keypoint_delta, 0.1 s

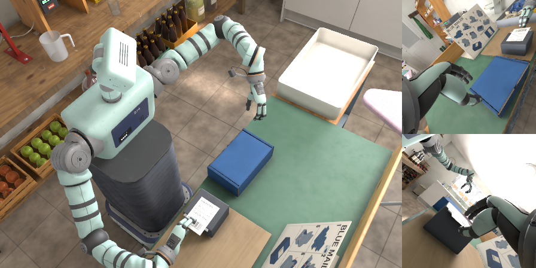R -105 1075 386, 43 71 56, 41 -70 58, 29, tips 12 19 104, 18 60 106, 4 60 105. L 129 961 762, -23 97 -13, -48 1 87, 40, tips 13 -13 105, 18 -65 105, 3 -65 105. Base. Camera 1175, -5 82 57, 100 6 0

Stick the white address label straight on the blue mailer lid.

R501502497501500500501500500t500500500i500500500m500500500 L502501497501501497497501505t500499500i500499500m500500500 B500500500
